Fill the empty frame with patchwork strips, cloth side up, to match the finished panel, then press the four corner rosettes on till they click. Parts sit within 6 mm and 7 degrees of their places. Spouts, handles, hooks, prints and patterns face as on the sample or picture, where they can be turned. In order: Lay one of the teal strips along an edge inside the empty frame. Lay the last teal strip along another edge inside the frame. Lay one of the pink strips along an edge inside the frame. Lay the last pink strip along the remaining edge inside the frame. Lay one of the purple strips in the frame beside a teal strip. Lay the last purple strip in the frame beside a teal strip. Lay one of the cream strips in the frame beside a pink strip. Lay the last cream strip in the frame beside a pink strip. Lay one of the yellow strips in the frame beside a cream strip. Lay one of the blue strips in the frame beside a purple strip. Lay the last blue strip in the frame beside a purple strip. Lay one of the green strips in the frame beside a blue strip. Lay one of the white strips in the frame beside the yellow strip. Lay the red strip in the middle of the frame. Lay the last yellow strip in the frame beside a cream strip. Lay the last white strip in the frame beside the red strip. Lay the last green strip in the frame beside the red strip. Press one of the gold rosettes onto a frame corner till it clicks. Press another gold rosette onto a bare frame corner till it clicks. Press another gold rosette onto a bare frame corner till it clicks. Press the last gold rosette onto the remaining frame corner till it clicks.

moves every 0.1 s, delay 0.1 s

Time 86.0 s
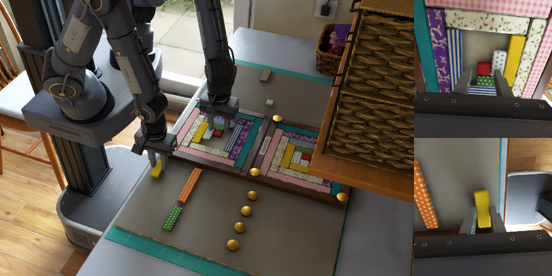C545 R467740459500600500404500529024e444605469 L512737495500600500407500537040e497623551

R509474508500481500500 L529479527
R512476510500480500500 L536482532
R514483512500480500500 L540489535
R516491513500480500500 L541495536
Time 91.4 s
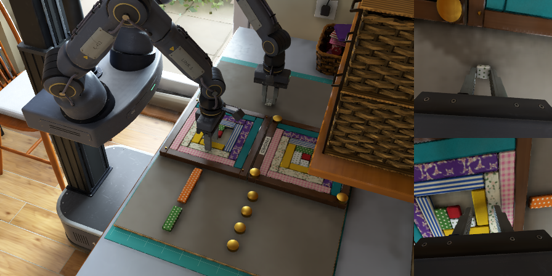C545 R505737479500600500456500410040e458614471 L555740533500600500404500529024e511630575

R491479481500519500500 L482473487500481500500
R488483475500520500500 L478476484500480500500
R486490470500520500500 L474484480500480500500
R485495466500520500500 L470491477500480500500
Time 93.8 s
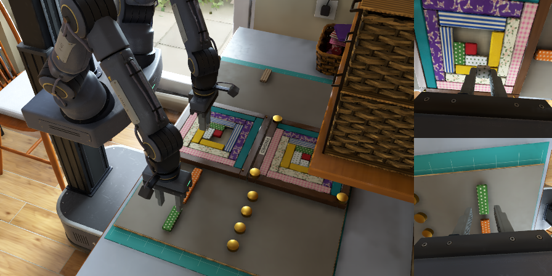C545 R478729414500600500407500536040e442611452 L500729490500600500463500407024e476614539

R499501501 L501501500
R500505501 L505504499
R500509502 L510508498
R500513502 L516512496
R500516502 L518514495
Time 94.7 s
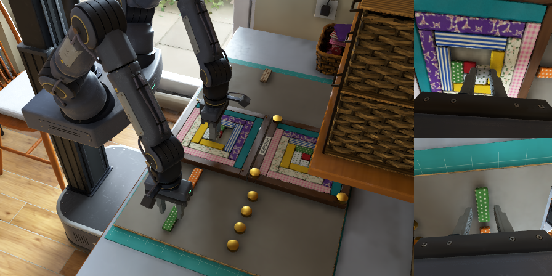C545 R479739414500600500407500536040e448617448 L508737487500600500463500407024e482621534

R500507502 L499507502
R500503501 L498504502
L497501502
L496500502
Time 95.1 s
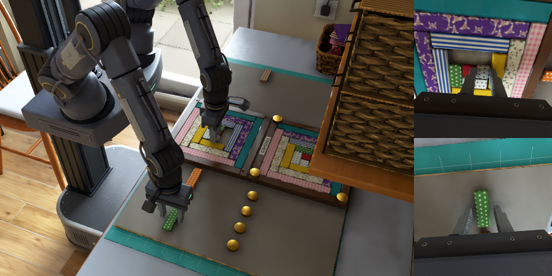C545 R479742414500600500407500536040e449619447 L508739487500600500463500407024e482622533

L498499502
hold
hold
R499499501499500500460 L499499501500500500516
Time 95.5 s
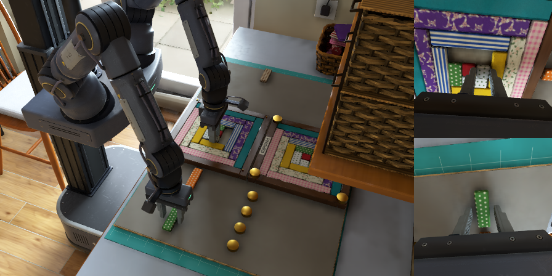C545 R479742414500600500407500536040e449619447 L508739487500600500463500407024e482622533

hold
hold
hold
hold
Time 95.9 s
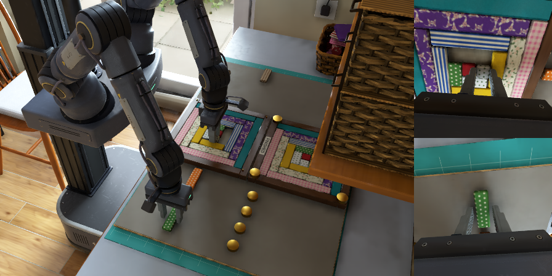C545 R479742414500600500407500536025e449619447 L507739487500600500463500407037e482622533

hold
R500498502 L500499501
R501496503 L501496503
R502491505 L503490507500500500539
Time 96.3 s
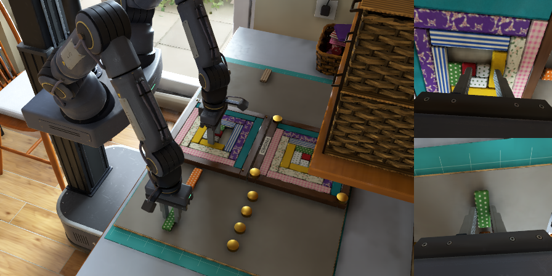C545 R479742415500600500407500536024e449618448 L508739487500600500463500407040e482622533

R505483513 L505481514
R510476522 L507473521
R516473534 L511467530
R521476542 L514466537
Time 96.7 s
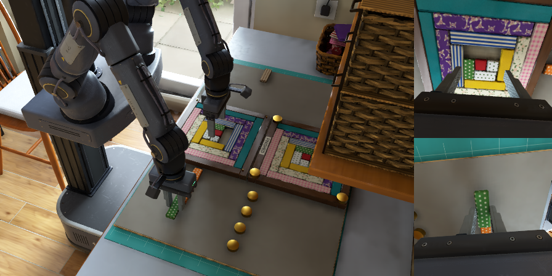C545 R483733423501600500407501536024e447612456 L511729496500600500463500407079e481614543

R523484547 L517470544
R524491549 L519478549
R524496549 L519488550
R524498550501501500500 L520494551
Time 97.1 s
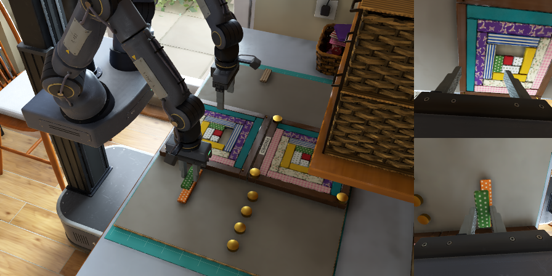C545 R493729443500600499407500536024e450609468 L519719515500600500463500407079e482607560

R524499550 L519498550
R525500550 L519499550
R524500549 L519500549
R524499549 L519500547
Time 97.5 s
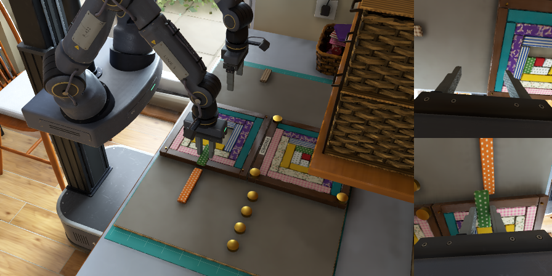C545 R504729465500600500407500537024e455610481 L527719537500600500463500407079e484605573

R524499548 L517499542
R522499546 L514499537
R519499540 L510499529
R514499530 L507499520
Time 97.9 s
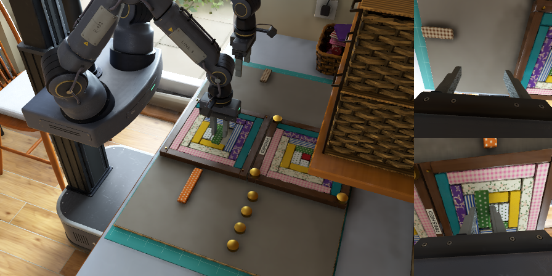C545 R513729484500600500407500537024e459613493 L533719553500600500463500407079e485605581

R509500519 L504499511
R505500510 L502499506
R501499503
hold
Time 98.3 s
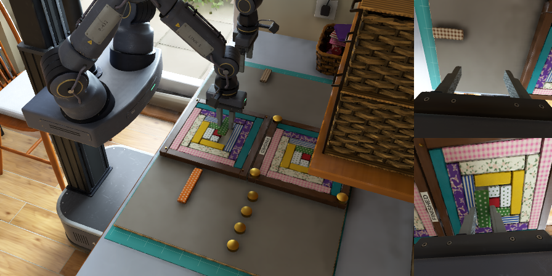C545 R516729490500600500407500537024e461615496 L535719556500600500463500407079e485605583

hold
hold
R499502499499500500500
R499505499498500501500
R499508500496500502500
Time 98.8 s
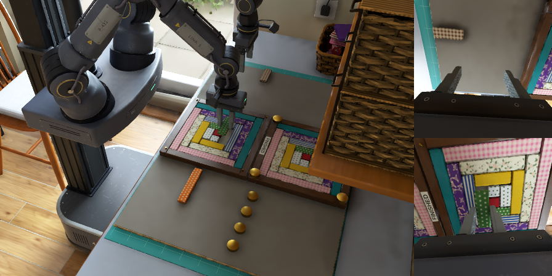C545 R516729490500600499407500537024e461615497 L535719556500600500463500407079e485605583

R499511500495500502500
R500512500495500501500
R499511499496500501500
R499509500
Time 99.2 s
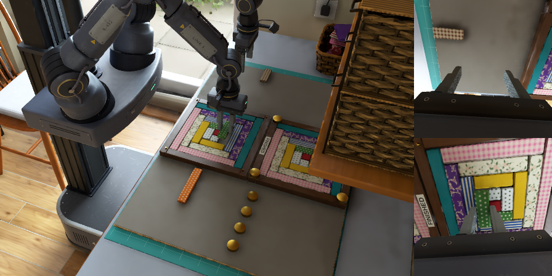C545 R516734490497600493407500537024e464619502 L535719556500600500463500407079e485605583

R500508501
R500506502
R500503502
R500502502503500499500
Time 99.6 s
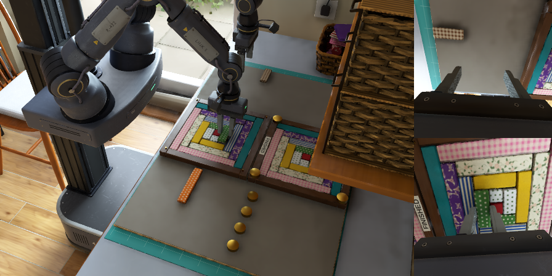C545 R517737490497600491407500537024e466621503 L535719556500600500463500407079e485605583

R500504501507500497500
R499504499507500497500
R498502498504500498500
hold
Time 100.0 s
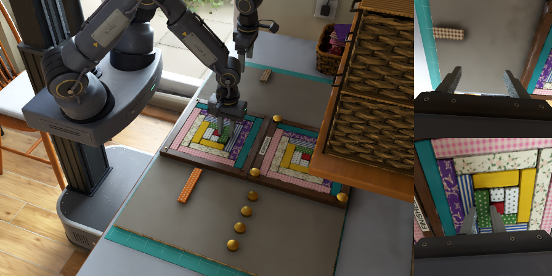C545 R517739490500600499407500537024e466621497 L535719556500600500463500407079e485605583

hold
R499499500500500500520
hold
hold
hold
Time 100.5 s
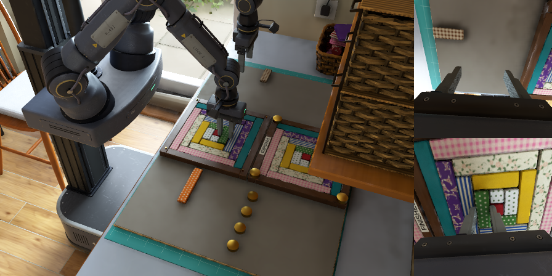C545 R516739490500600500407500537024e466620497 L535719556500600500463500407079e485605583

hold
hold
hold
R499498499500498500500
R500495498500495500500
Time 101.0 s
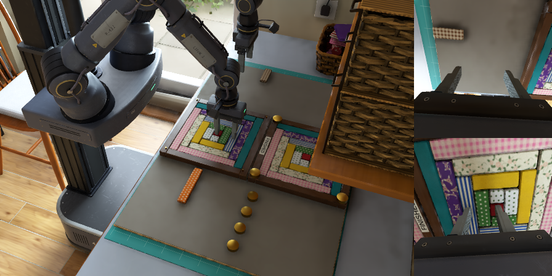C545 R516739490500600500407500537044e466620497 L535719556500600500463500407079e485605583

R501488495500490500500
R502481491500484500500
R503479485500481500500
R504480480500481500500
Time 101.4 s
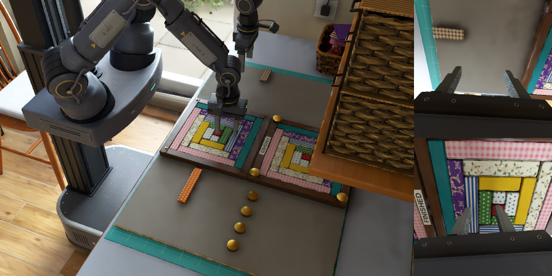C545 R518733487500600500402500520044e463617492 L535719556500600500463500407079e485605583

R506486475500480500500
R507492471500480500500
R508497468500480500500
R509499466500480500500
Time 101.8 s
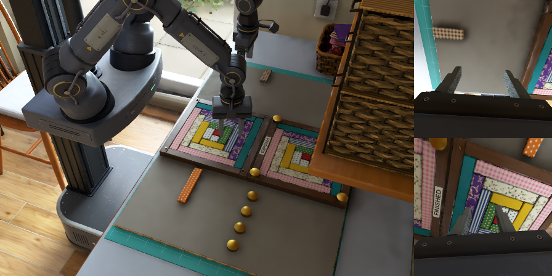C545 R521728477500600500400500490044e463617482 L535719556500600500463500407079e485605583

R509500466500480500500
R508500466500480500500
R509499466500480500500
R509499466500480500500
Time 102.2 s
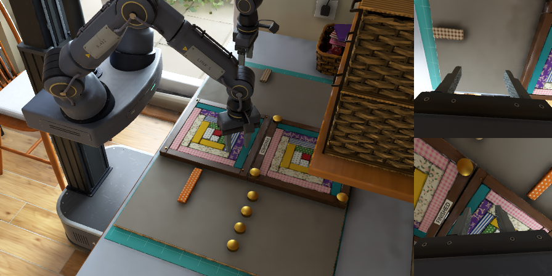C545 R525729462500600500408500461044e465621471 L535719556500600500463500407079e485605583

R509500467500481500500
R509500466500481499500
R508499467500480499500
R508499468500480500500
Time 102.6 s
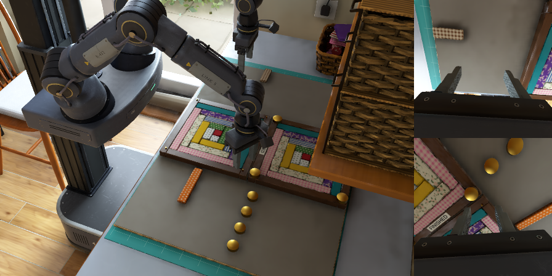C545 R529729448500600500423500437044e466626461 L535719556500600500463500407079e485605583

R507499471500480500500
R507499476500480500500 L499500500
R505499481500480500500
R503500486500481500500
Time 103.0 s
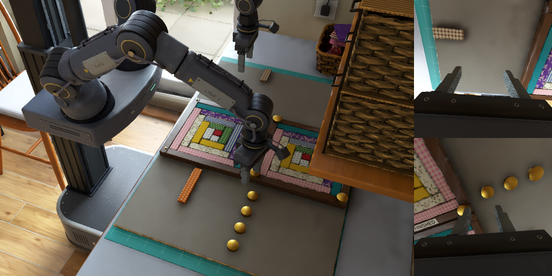C545 R533728436500600500445500417044e467632454 L535719556500600500463500407079e485605583

R502499491499485499500
R501499495499489499500
R500499498500495500500
hold
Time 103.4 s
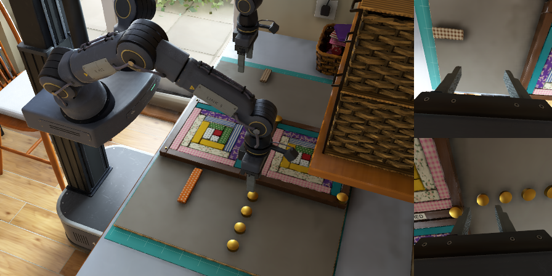C545 R534729432500600500463500407044e467634452 L535719556500600500463500407079e485605583

R499499501500500500500
R499499501
hold
R499503500
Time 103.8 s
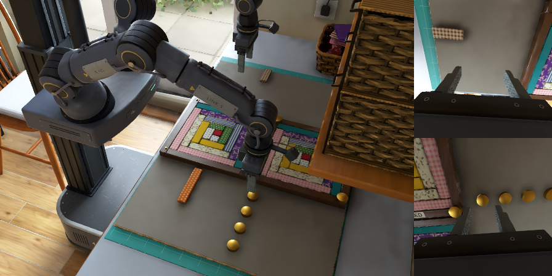C545 R534728432500600500463500407044e467634452 L535719556500600500463500407079e485605583

R499508500
R499514500
R499518501
R499520501
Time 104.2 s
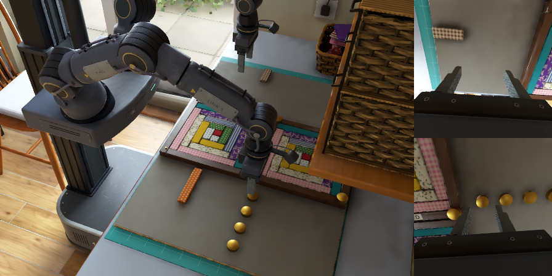C545 R534733432500600500463500407044e468636452 L535719556500600500463500407079e485605583

R499519501
R499517500
R499515500
R499511500
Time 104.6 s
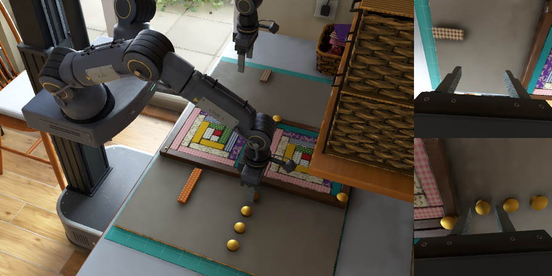C545 R534741432500600500463500407044e470640451 L535719556500600500463500407079e485605583

R499506501
hold
hold
R499499500
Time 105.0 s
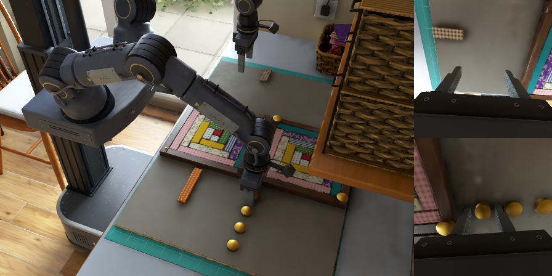C545 R534744432500600500463500407044e471641451 L535719556500600500463500407079e485605583

hold
R499499500500500500460
R500499500500500500460
R500499500500500500460
R499500501
hold
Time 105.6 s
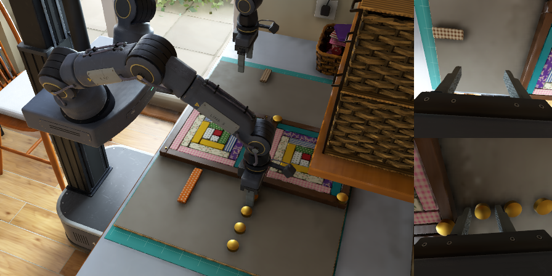C545 R534744432500600500463500407032e471641451 L535719556500600500463500407079e485605583

R499499500500500500468
hold
R499497500
R499494501
R500486505
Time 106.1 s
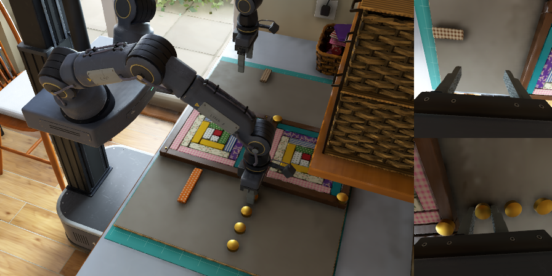C545 R534743432500600500463500407029e471641451 L535719556500600500463500407079e485605583

R502478510
R504472521
R507472532
R509477542
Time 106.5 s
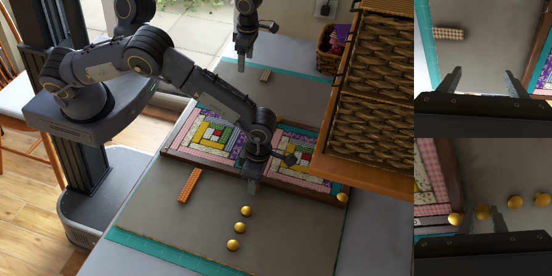C545 R535734439500600500463500407029e469634456 L535719556500600500463500407079e485605583

R511485549
R512492552
R512497553
R512500554
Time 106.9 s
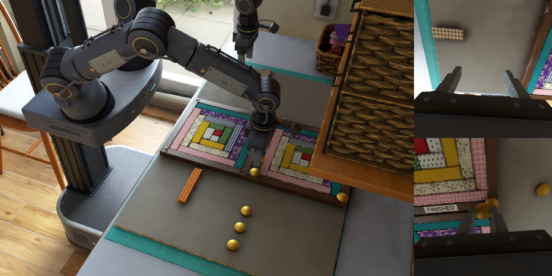C545 R540729460500600500463500407029e472632468 L535719556500600500463500407079e485605582

R512500553
R512499552
R512499552
R512499553
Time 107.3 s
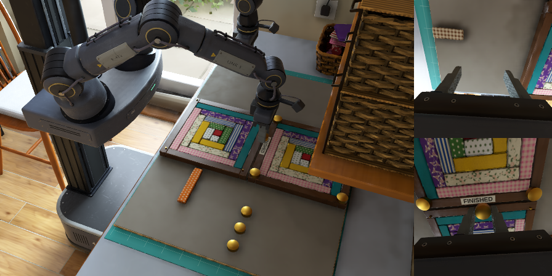C545 R545729479500600500463500407029e475633477 L535719556500600500463500407079e485605582

R512499552
R511499547
R509500539
R505500528
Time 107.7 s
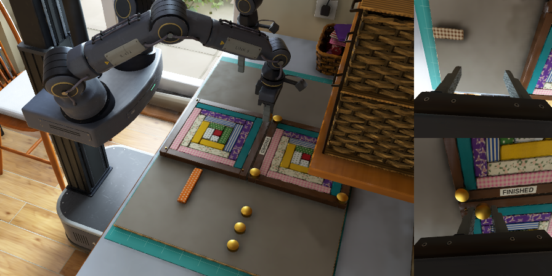C545 R551729503499600500463499407029e480640492 L535719556500600500463500407079e485605582

R502499515
R501498506
R500499502
hold
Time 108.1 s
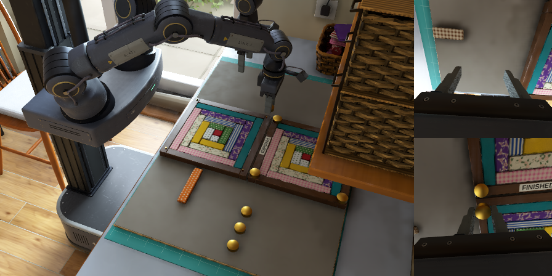C545 R552729510500600500463500407029e481641494 L535719556500600500463500407079e485605582

hold
hold
R498501499
R497505499
R496509500
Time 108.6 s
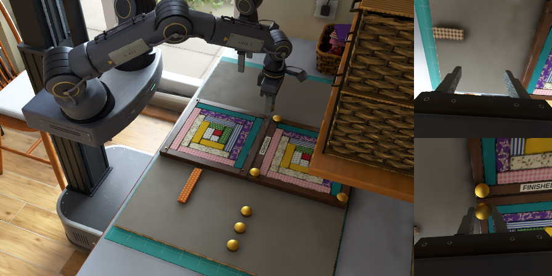C545 R552729510500600500463500407029e481642494 L535719556500600500463500407079e485605583

R495512500
R496512500
R497510500
R498507500
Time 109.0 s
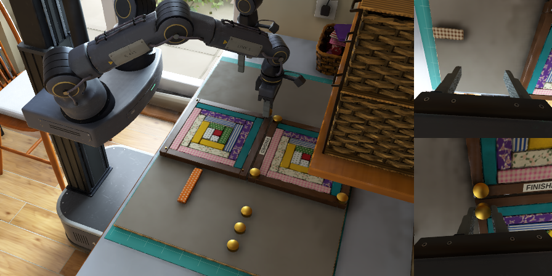C545 R551735510500600500463500407029e481643494 L535719556500600500463500407079e485605582

R498504500
R498503500
R499504500
R499503500
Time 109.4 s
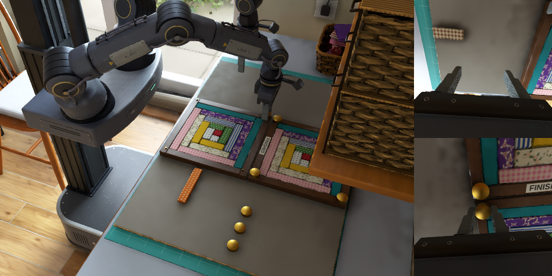C545 R550737510500600500463500407029e482644494 L535719556500600500463500407079e485605583

R499501499
hold
hold
hold
R499501500
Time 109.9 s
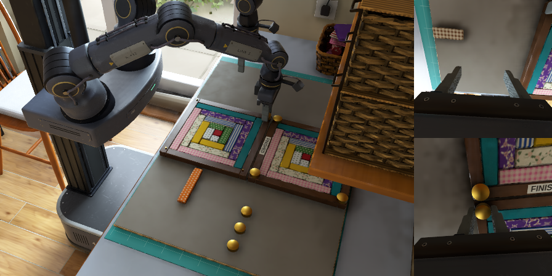C545 R550738510500600500463500407029e482644494 L535719556500600500463500407079e485605583

R499504499
R499505499
R499505499
hold
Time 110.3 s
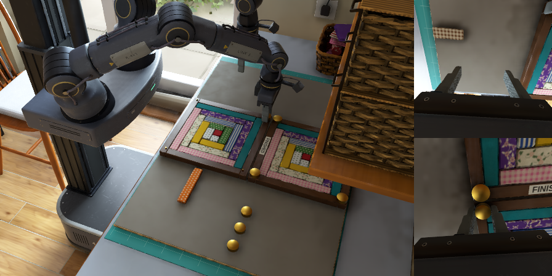C545 R551739510500600500463500407029e482645494 L535719556500600500463500407079e485605582

hold
hold
R498501499
R498499499
R498498499
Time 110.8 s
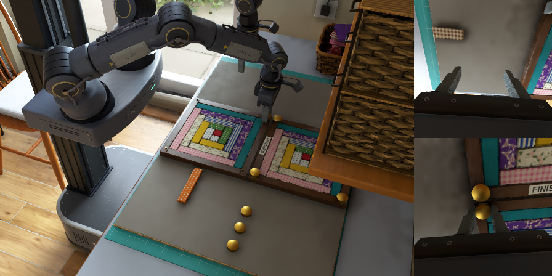C545 R551739510500600500463500407029e482645494 L535719556500600500463500407079e485605582

R498497499
hold
hold
R499497499500500500515
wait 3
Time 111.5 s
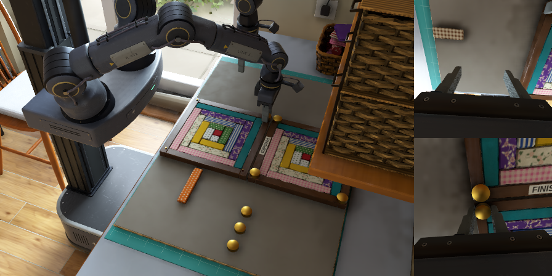C545 R551739510500600500463500407032e482645494 L535719556500600500463500407079e485605583

hold
hold
hold
R498497500
R498492499
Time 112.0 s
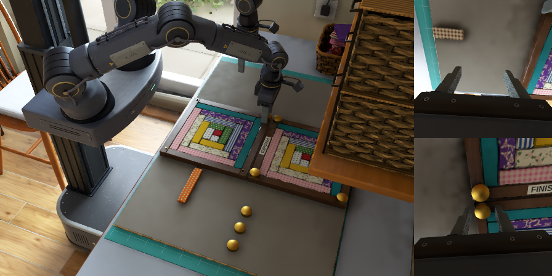C545 R550738510500600500463500407044e482644494 L535719556500600500463500407079e485605582

R498485498
R497480494
R495480486
R493485476
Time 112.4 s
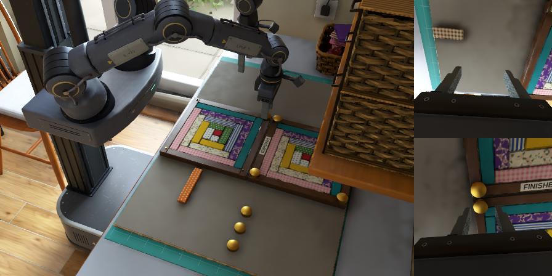C545 R550731507500600500463500407044e480639492 L535719556500600500463500407079e485605582

R491491465
R488495456
R486498450
R486499448
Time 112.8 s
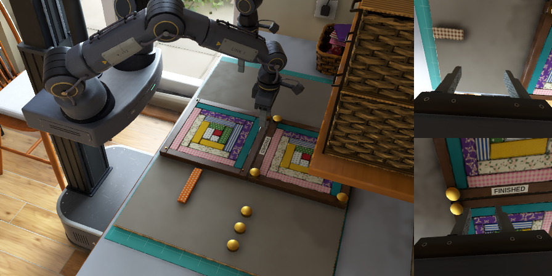C545 R546728490500600500463500407044e476633482 L535719556500600500463500407079e485605582

R486499447
R486499445
R485499446
R485500448
